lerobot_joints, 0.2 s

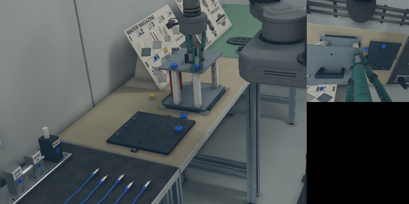R joints 54 -64 27 138 -4 17 139, 404 -81 179, 0 0 -100, -74 68 0, 25. Torso joints 936. Base. Camera -254 1369 841, 46 -77 -45, -88 -46 -10
{"j1.pos": 53.9, "j2.pos": -64.2, "j3.pos": 27.0, "j4.pos": 138.2, "j5.pos": -4.5, "j6.pos": 17.1, "j7.pos": 138.7, "grip.pos": 20, "t1.pos": 935.6, "forward.pos": 0.0, "left.pos": 0.0, "turn_left.pos": 0.0}

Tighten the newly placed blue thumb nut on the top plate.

{"j1.pos": 53.7, "j2.pos": -64.0, "j3.pos": 27.2, "j4.pos": 137.8, "j5.pos": -4.6, "j6.pos": 17.4, "j7.pos": 155.7, "grip.pos": 28, "t1.pos": 935.6, "forward.pos": 0.1, "left.pos": -0.1, "turn_left.pos": 0.0}
